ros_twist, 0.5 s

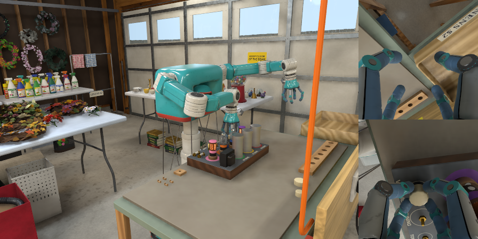R 350 -105 78, 1 0 -100, 58 -81 1, 26, tips 0 -17 122, 18 0 122, 0 22 123, -21 0 123. L 523 340 208, 14 14 -98, -10 99 13, 63, tips 0 38 123, 38 0 123, 0 -38 123, -39 0 123. Base. Camera 995 -1297 546, -62 74 -27, 77 63 -4

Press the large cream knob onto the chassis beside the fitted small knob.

right_twist: {linear: {x: -0.001, y: -0.001, z: 0.113}, angular: {x: 0.00, y: 0.00, z: 0.00}}
right_gripper: {position: 0.040}
right_thumb: {thumb_x: 0.000, thumb_y: -0.016, thumb_z: 0.001}
right_index: {index_x: 0.015, index_y: 0.000, index_z: 0.004}
right_middle: {middle_x: 0.000, middle_y: 0.009, middle_z: 0.001}
right_ring: {ring_x: -0.013, ring_y: 0.000, ring_z: 0.001}
left_twist: {linear: {x: 0.000, y: 0.000, z: 0.000}, angular: {x: 0.00, y: 0.00, z: 0.00}}
left_gripper: {position: 0.064}
left_thumb: {thumb_x: 0.000, thumb_y: 0.000, thumb_z: 0.000}
left_index: {index_x: 0.000, index_y: 0.000, index_z: 0.000}
left_middle: {middle_x: 0.000, middle_y: 0.000, middle_z: 0.000}
left_ring: {ring_x: 0.000, ring_y: 0.000, ring_z: 0.000}
cmd_vel: {linear: {x: 0.000, y: 0.000}, angular: {z: 0.000}}
